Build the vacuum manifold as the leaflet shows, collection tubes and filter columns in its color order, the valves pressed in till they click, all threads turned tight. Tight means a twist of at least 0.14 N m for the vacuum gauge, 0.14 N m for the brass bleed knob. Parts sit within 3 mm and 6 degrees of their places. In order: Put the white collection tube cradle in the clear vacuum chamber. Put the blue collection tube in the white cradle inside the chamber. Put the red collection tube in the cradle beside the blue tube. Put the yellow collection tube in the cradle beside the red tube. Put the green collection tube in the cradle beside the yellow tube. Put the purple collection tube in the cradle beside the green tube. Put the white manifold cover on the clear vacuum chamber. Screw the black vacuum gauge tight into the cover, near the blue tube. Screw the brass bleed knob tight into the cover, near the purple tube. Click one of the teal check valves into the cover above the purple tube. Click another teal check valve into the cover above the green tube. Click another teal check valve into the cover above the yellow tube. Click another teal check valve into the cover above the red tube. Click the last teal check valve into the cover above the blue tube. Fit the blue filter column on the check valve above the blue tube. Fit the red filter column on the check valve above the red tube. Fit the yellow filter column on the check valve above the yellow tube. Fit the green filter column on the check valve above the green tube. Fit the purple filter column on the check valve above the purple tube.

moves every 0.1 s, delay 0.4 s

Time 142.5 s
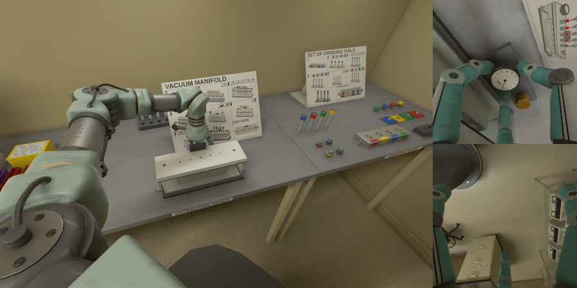C543 R636538229500600500589500454142t500416645i573542646m428542646e626511167 L487636390500600500468500595037t500527646i523487647m477487647e432559349 E535542

hold
Lt500474486
hold
L499496499
L499485499e502490502
L499470499
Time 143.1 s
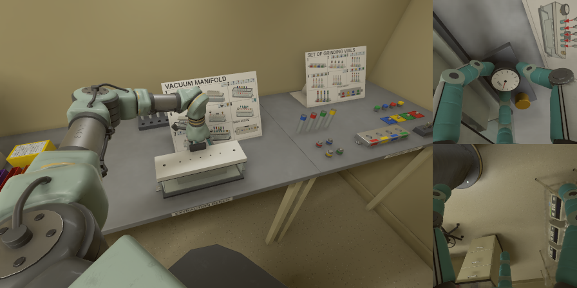C543 R636538229500600500589500454142t500416645i573542646m428542646e626511167 L487636390500600500468500595035t500526646i521488646m478487646e432559349 E535542

L500452499
L498441497500498500500
L493438491500487500500
L486443483499474500500
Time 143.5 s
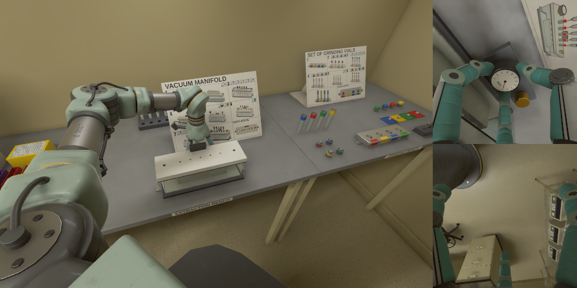C543 R636538229500600500589500454142t500416645i573542646m428542646e626511166 L487634390500600500468500595035t500525645i521487646m478487646e432557349 E535542

L480459473499459500500
L474476467500449500500
L471489464500443500500
L470494463500441500500
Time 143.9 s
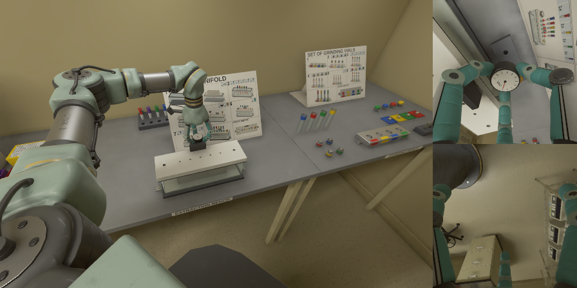C543 R636537229500600500589500454142t500416645i573542646m428542646e626511167 L486614389500600501460499592035t500525645i521487646m478487646e429548348 E535542

L471495463499441500500
L471495462499441500500
L471494463499441500500
L472494464499443500500
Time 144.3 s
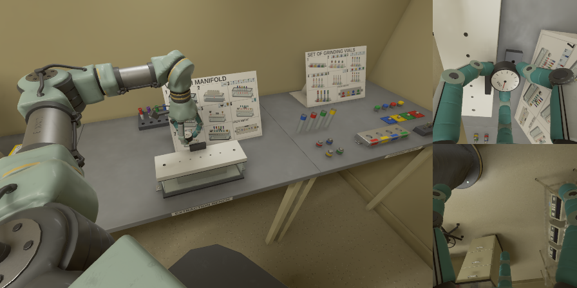C543 R636537229500600500589500454142t500416645i573542646m428542646e626511167 L477605378500600501415500552035t500525645i521487646m478487646e417546343 E535542

L476495469499451500500
L481496476500462500500
L489498485500477500500
L495498493
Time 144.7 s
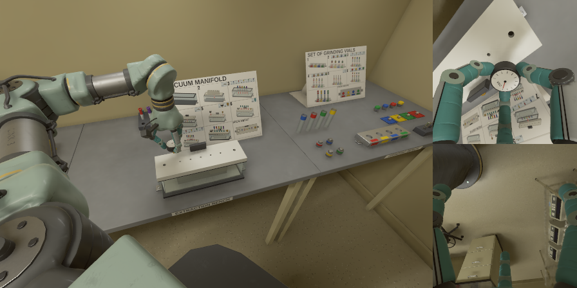C543 R636537229500600500589500454142t500416645i573542646m428542646e626511167 L467604365500600501402500482035t500525645i521487646m478487646e405548335 E535542

L499499498499497500500
hold
hold
hold
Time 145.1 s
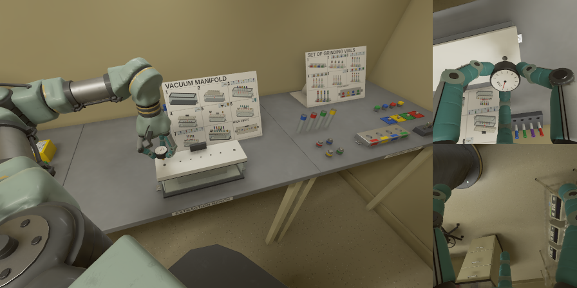C543 R637537229501600500589500454142t500416645i573542646m428542646e626511167 L461603357500600501418500442035t500525645i521487646m478487646e397549328 E535542

hold
L500504498
L500510498
L500513497
L500512498
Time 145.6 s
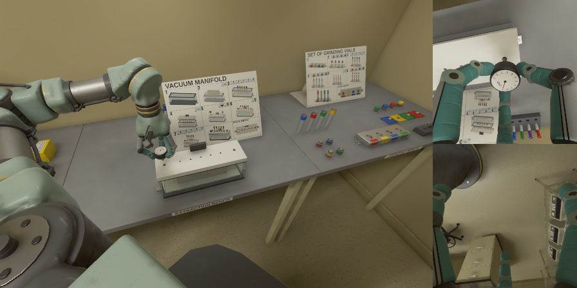C543 R636537229500600500589500454142t500416645i573542646m428542646e626511167 L461603357500600500419500442035t500525645i521487646m478487646e397549328 E535542

L500509498
L500507499501500499500
L499506499
L499505499501499499500
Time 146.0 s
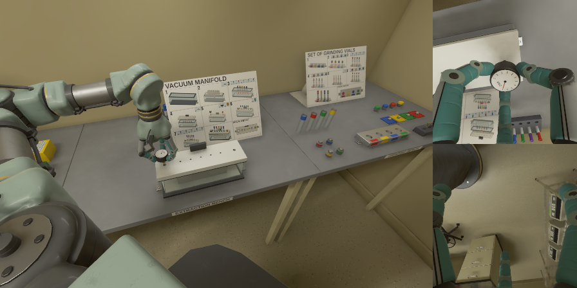C543 R636537229500600500589500454142t500416645i573542646m428542646e626511167 L461607357500600500419499442035t500525645i521487646m478487646e397550328 E535542

L499503499500492500500i468519478m533520477
L500501499500485500500
L501500499500485500500
Re501500502 L501499499500490500500e502505502
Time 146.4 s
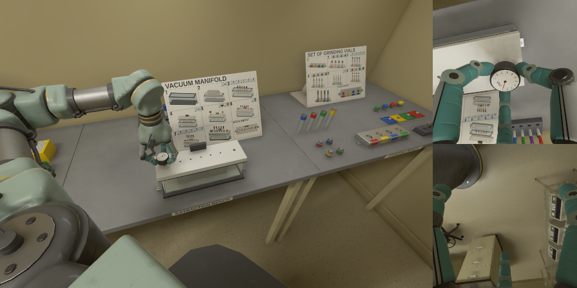C543 R636537229500600500589500454142t500416645i573542646m428542646e626511167 L461610357500600500419500442035t500525645i521487646m478487646e397550327 E535542

Re501500501 L500499499500494500500e502509502
L500499499500495500500t500474487m531522478e502512501
Re500500502 L500499499500495500500e502514501
L501499499500495500500e503516501
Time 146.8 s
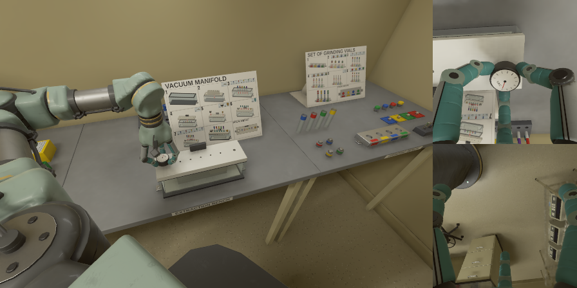C543 R636537229500600500589500454142t500416645i573542646m428542646e626511167 L461611357500600500428500430034t500525645i522488646m479486646e397551327 E535542

L500499498500495500500i465516478m530523478e502518500
L499499498500494500500e502516500
L499499498500494500500e502515500
L500500498500494500500i464514477m528525478
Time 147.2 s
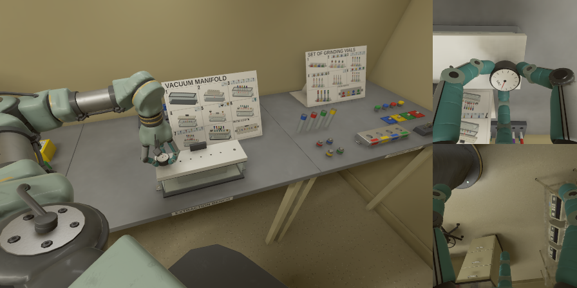C543 R636537229500600500589500454142t500416645i573542646m428542646e626511167 L461610357500600500432500427034t500526645i523489646m480486646e397553327 E535542

L500500498500495500500e501511500
Le502508501
Li462512477m526526478
hold
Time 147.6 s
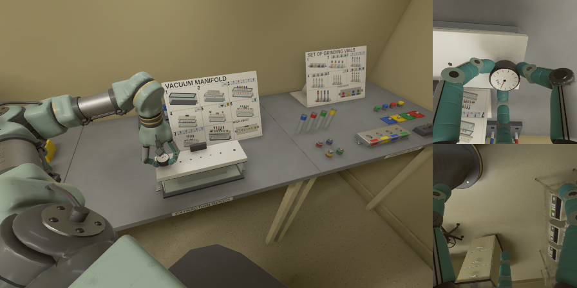C543 R636537229500600500589500454142t500416645i573542646m428542646e626511167 L461611357500600500436500423034t500526645i524490646m481485645e397559327 E535542

Li461511477m525527478
hold
L500500498500503500500m525528478
L500500498500514500500
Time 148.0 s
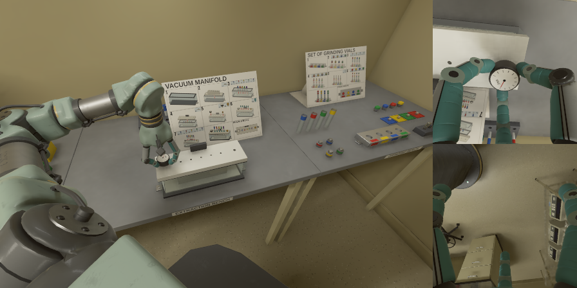C543 R636537229501600500589500454142t500416645i573542646m428542646e627511167 L461611357500600500438500422035t500525645i524490646m481485645e398561327 E535542

L500500498500529500500i461510477m525529478
L499500498501545500500
L499500499501557500500
L498500500501564500500i470517479m533521477
L498499501500567500500i476522481m537516478
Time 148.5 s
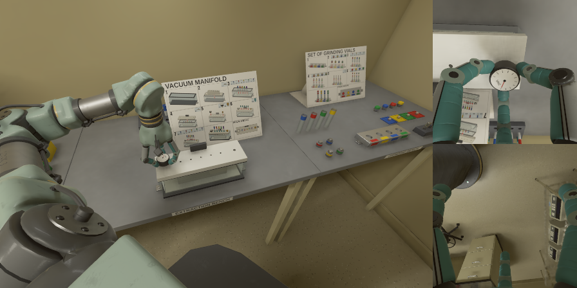C543 R636537229500600500589500454142t500416645i573542646m428542646e626511167 L461611357500600500430500429034t500525645i523488646m479486645e398561327 E535542

L498499502500567500500i479523482m539513478
L499499502500567499500
L500499502500567499500i478524482m539513478
L500499501500568499500i477524481m539514477
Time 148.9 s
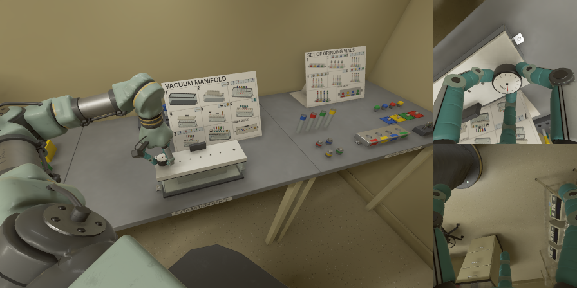C543 R636537229500600500589500454142t500416645i573542646m428542646e626511168 L461611356500600500401500489035t500525645i512482644m471495645e397559328 E535542

L500500500500568500500
L500500499500568500500i474524479m538515476
L500500499500567500500
L500500499500567500500
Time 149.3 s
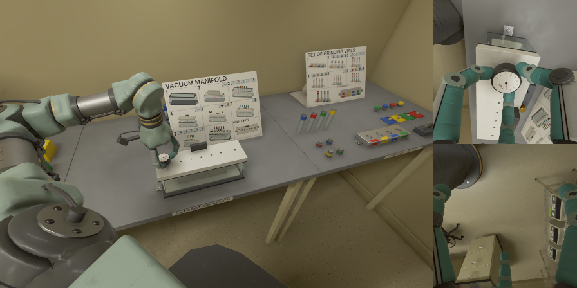C543 R637537229501600500589500454142t500416645i573542646m428542646e627511167 L461611357500600500424500565035t500526645i516484645m473491646e397558327 E535542

L500500498500567500500
L500500498500567500500
L500500498500567500500m535517478
L500500499500566500500
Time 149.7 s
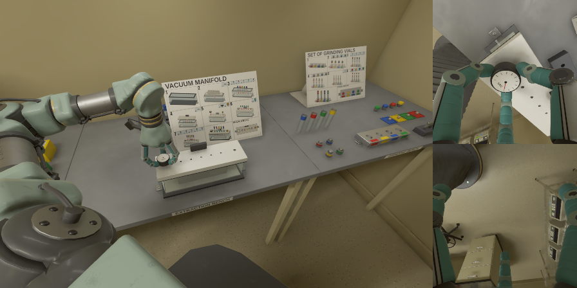C543 R636537229500600500589500454142t500416645i573542646m428542646e626511167 L461611357500600500496500600035t500526645i519486646m476489646e397557327 E535542

L499500498500566500500
L499500498500567500500
L499500498500567500500
L499500499500567500500
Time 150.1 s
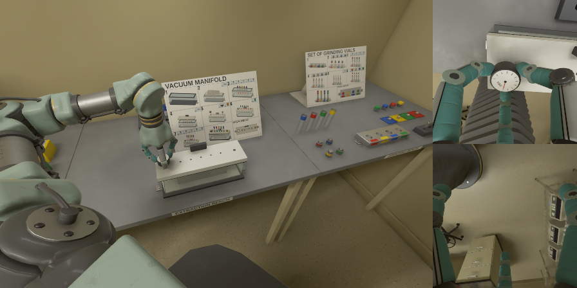C543 R636537229500600500589500454142t500416645i573542646m428542646e626511167 L461611357500600500570500571035t500526645i521487646m477488645e397556327 E535542

L499500499500566500500
L499500499500567500500i468521478m532519479
L499500499500567500500
L499500499500567500500
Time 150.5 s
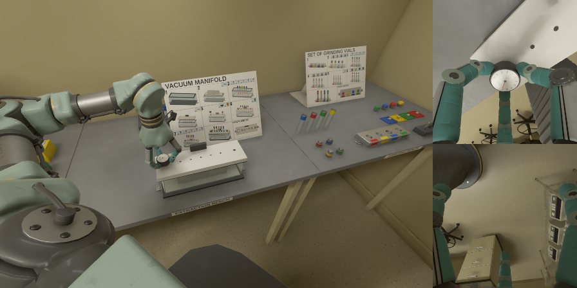C543 R636537229500600500589500454142t500416645i573542646m428542646e626511167 L461611357500600500600500498035t500526645i522488646m479487645e397556327 E535542

L499500499500566500500
L499500498500566501500
L499500498500567501500
L499500499500562501500
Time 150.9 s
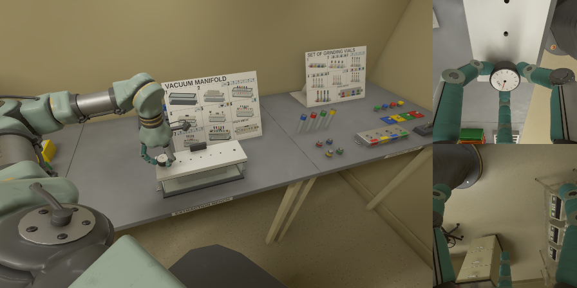C543 R636537229500600500589500454142t500416645i573542646m428542646e626511167 L461611357500600501567500425035t500526645i522488646m478487645e397555327 E535542

L499500499500551500500
L499500499500535500500
L499500498500519500500
hold
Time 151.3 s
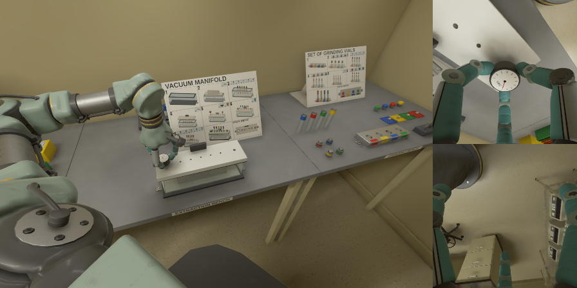C543 R636537229500600500589500454142t500416645i573542646m428542646e626511167 L461611357500600501492501400035t500526645i522488646m478487645e397555327 E535542

hold
hold
L499499499t500479490i473517483m527517484e501497503
Lt500492497i489507495m511507495
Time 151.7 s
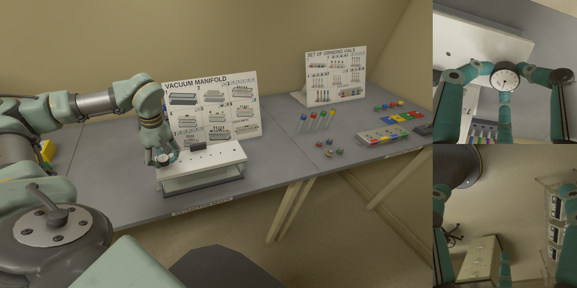C543 R636537229500600500589500454142t500416645i573542646m428542646e626511167 L461611357500600501453501412035t500526645i522488646m478487645e397554327 E535542

L499499499500499500500t500501500i501500500m499500500
L499499499500496500500t500502500i501499500m499499500
L499499499500487500500t500503500i502499500m498499500
L499499499500475500500t500503500i502499500m497499500
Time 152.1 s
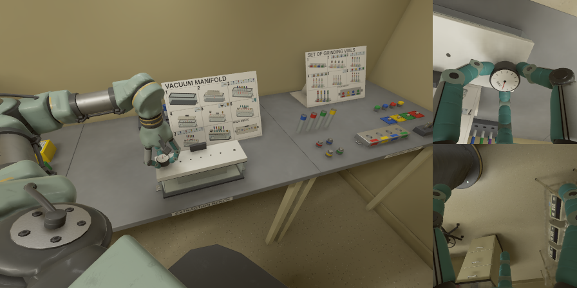C543 R636537229500600500589500454142t500416645i573542646m428542646e626511167 L461611357500600500452500412035t500526645i522488646m478487646e397554327 E535542

L499499499500459500500i502499500
L499499499500445500500t500501500
L499499499500437500500
L500499499500434500500t500501500i502498500m499499500
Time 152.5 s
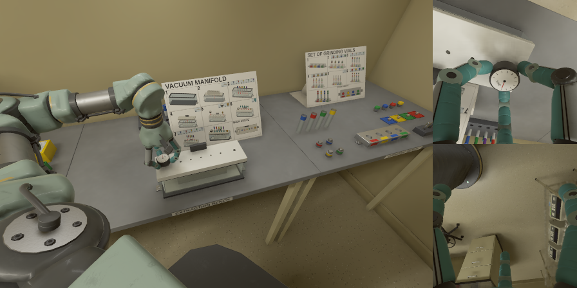C543 R636538229500600500589500454142t500416645i573542646m428542646e626511167 L461612357500600500460500408041t500529646i525486646m476485646e397554327 E535542

L500498499500433500500m499499500
L500499499500433500500t500502501m498499500
L499499499500433500500i501499500
L499499499500433500500
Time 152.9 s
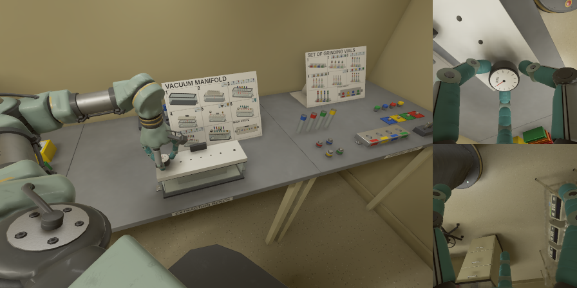C543 R636538229500600500589500454142t500416645i573542646m428542646e626511167 L461612357500600500525500403044t500530646i526485647m474485646e397554327 E535542

L499499499500433500500t500501500i501500500
L500498499500433500500
L500499499500433500500
L500499499500433500500
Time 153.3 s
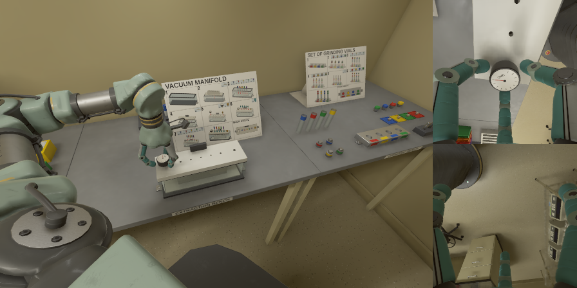C543 R636538229500600500589500454142t500416645i573542646m428542646e626511167 L461612357500600500588500452049t500532646i528484647m472484646e397555327 E535542

L499499499500433500500
L499499499500433500500
L499499499500433500500
L500499499500433500500
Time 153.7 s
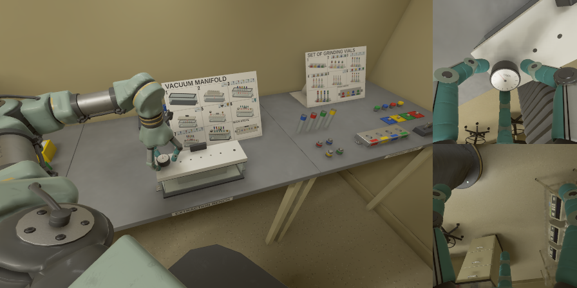C543 R636538229500600500589500454142t500416645i573542646m428542646e626511167 L461612357500600499595500532050t500533646i529484647m472484646e397555327 E535542

L500499499500433500500
L500499499500433500500
L499499499500433500500
L499499499500433500500e500499501
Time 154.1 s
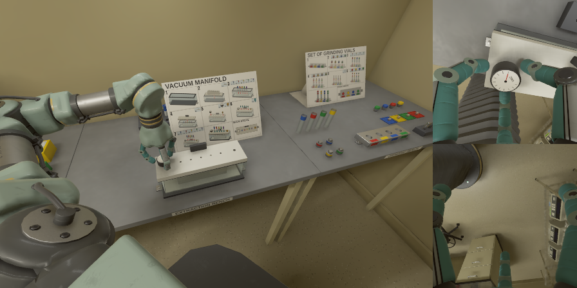C543 R636538229500600500589500454142t500416645i573542646m428542646e626511167 L461612357500600499541500591050t500533646i529484647m472484646e397556327 E535542

L499498499500433500500
L500498499500432500500
L500499498500432500500
L500499498500433500500
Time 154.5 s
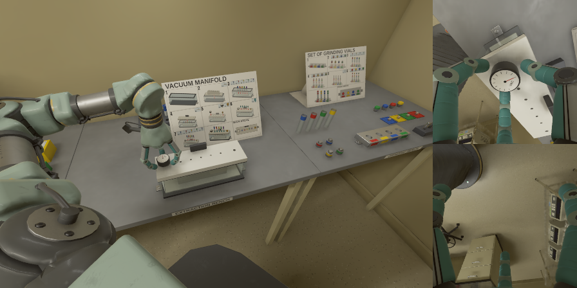C543 R636538229500600500589500454142t500416645i573542646m428542646e626511167 L461612357501600500461501592050t500533646i529484647m472484646e397556327 E535542

L499499499500433500500
L499499499500433500500
L499499500500433500500
L499499499500436500500t500496500i496502500m503502500
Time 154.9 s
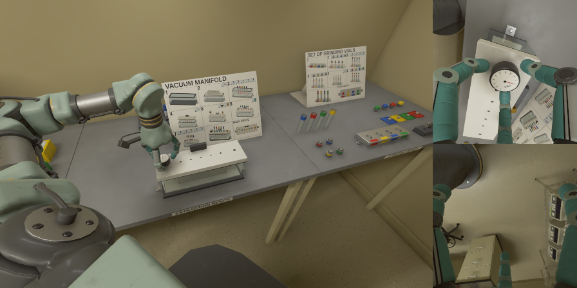C543 R636538229500600500589500454142t500416645i573542646m428542646e626511167 L461611357500600500406500534050t500533646i529484647m472484646e397556327 E535542

L499499499500452500500
L499499499500470500500t500496500i496502500m503502500
L500498499500484500500t500496500i496503500m503502500
L500499499500488500500t500496500i496503500m503502500e503516501
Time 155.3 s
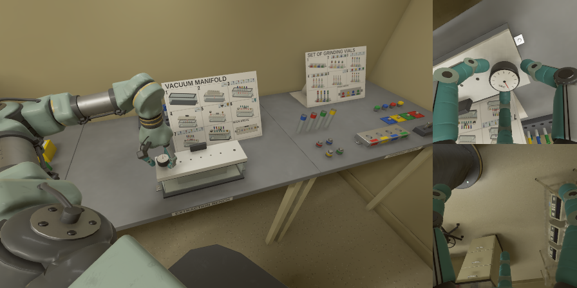C543 R636537229500600500589500454142t500416645i573542646m428542646e626511167 L461611357500600500411500454050t500533646i529484647m472484646e397557327 E535542

L500499499500492500500t500496501i499500500m503502501e502520500
L499500499500495499500t500501500m504502500
Lt500493498i489505496m509505497e502510500
L499500499t500482492i475513488m521512489
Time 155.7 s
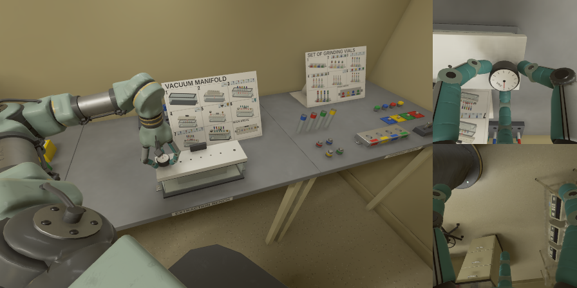C543 R636538229500600500589500454142t500416645i573542646m428542646e626511167 L461611357500600500435500424040t500528646i525486647m475486646e397557327 E535542

Lt500479490i472516484m524514486
Lt500479490m524514486
Li473515484m525514485
L499499499i472515484m525515485
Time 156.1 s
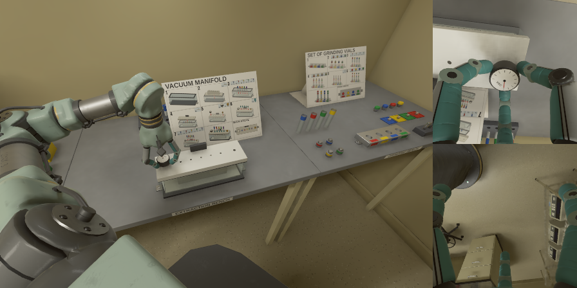C543 R636537229500600500589500454142t500416645i573542646m428542646e626511167 L461611357501600500439500420036t500526646i523487647m478487646e398563327 E535542

Lt500479490i472516483m526515485
Lt500478490i471516483m527515484
L499499499500508500500t500478489i470517482m527516483
L499499499500519500500t500477489m528516483
L499499499500536500500t500477488i469518481m529516482
L499499499501552500500t500476488i469518480
L499499499501562500500i468519480m530517481
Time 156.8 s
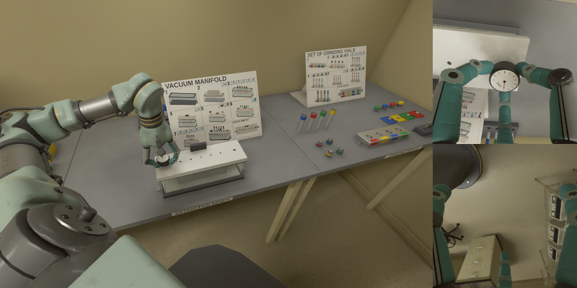C543 R636537229500600500589500454142t500416645i573542646m428542646e626511167 L461611357500600500439500421035t500525646i523488646m478487646e398563327 E535542

L499499499500566500500t500475487i467519478m531517479
L499499499500567500500t500474486i466520477m533518478
L499499499500567500500
L499499499501567500500
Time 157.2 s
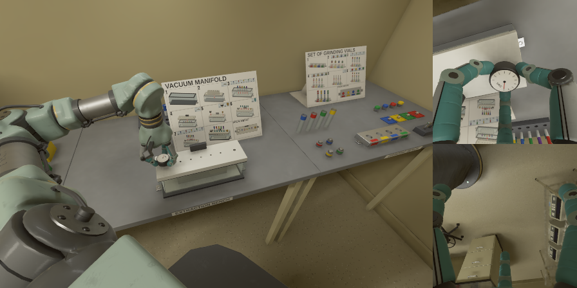C543 R636537229500600500589500454142t500416645i573542646m428542646e626511167 L461611357501600500410501457035t500525646i523488646m478487646e397561327 E535542

L500499498501567500500
L500499498501568500500
L499499498500568500500
L499499499500567500500
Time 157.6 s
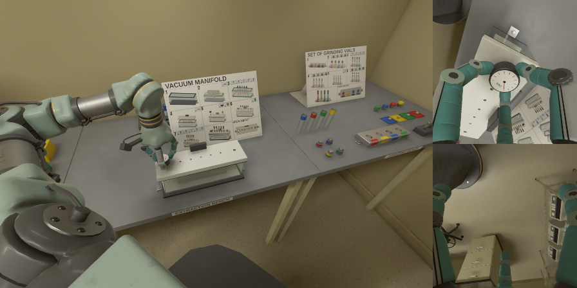C543 R636537229500600500589500454142t500416645i573542646m428542646e626511167 L461611357501600500407501536035t500525646i522487646m478487646e397559327 E535542

L499499498500567500500
L499499498500567500500
L499499498500567500500
L499499498500567500500
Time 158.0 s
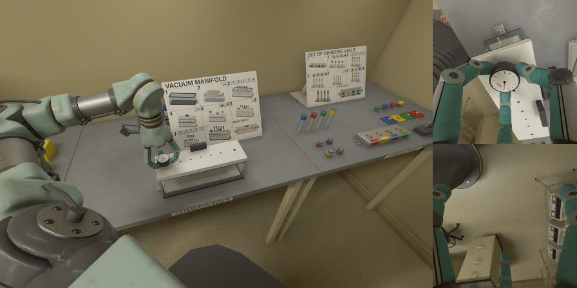C543 R636537229500600500589500454142t500416645i573542646m428542646e626511167 L461612357501600500464501593035t500525646i522487646m478488646e397558327 E535542

L499499498501567500500
L499499498501568500500
L499499498500568500500
L499499499500567500500
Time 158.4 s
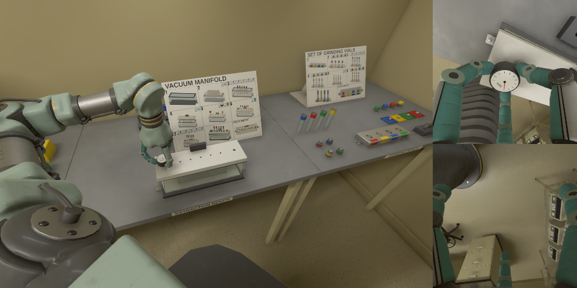C543 R636537229500600500589500454142t500416645i573542646m428542646e626511167 L461612357500600499543501590035t500525646i522488646m478488646e397557327 E535542

L499499499500567500500
L499499499500567500500
L499499499500567500500i467521477m534517477
L499499499500567500500
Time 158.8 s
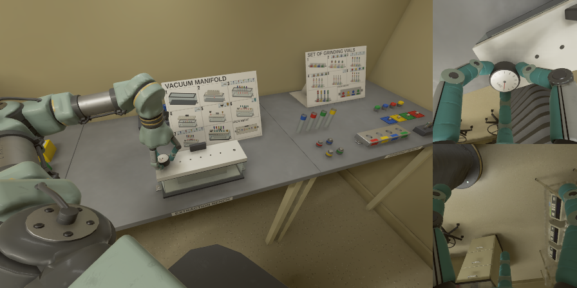C543 R636537229500600500589500454142t500416645i573542646m428542646e626511167 L461612357499600500596501529035t500525646i522488646m478488646e397556327 E535542

L499499499500568500500
L499499499500568500500
L499499499500567500500
L499499499500567500500
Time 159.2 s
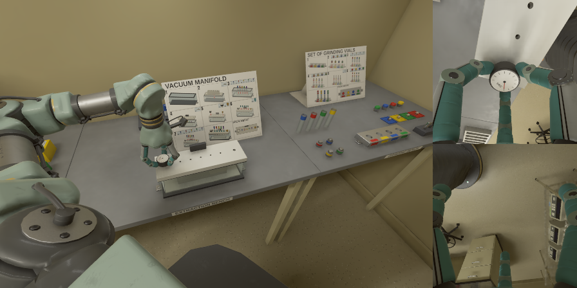C543 R636537229500600500589500454142t500416645i573542646m428542646e626511167 L461612357499600500586501450035t500525646i523488646m478487646e397556328 E535542

L499499499500567500500
L500499499500555500500
L500499499500538500500
L500499499500523500500
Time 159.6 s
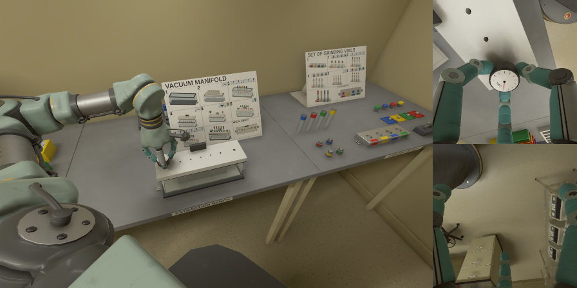C543 R636537229500600500589500454142t500416645i573542646m428542646e626511167 L461612357500600501522501402035t500525646i523488646m478487646e397555327 E535542

L500499499500514500500e502496503
L500499499500508501500
hold
L500499499500501500500
